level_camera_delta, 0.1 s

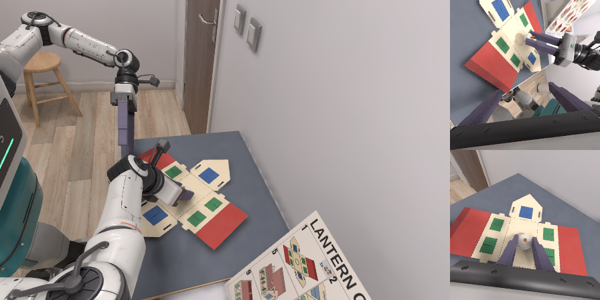R -39 623 501, 39 77 50, 79 0 -61, 36. L -221 568 611, 12 64 -76, 11 -77 -63, 128. Camera 679, 9 67 74, 99 -13 0

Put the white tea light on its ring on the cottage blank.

R502513516501504500495 L500500500500500500500
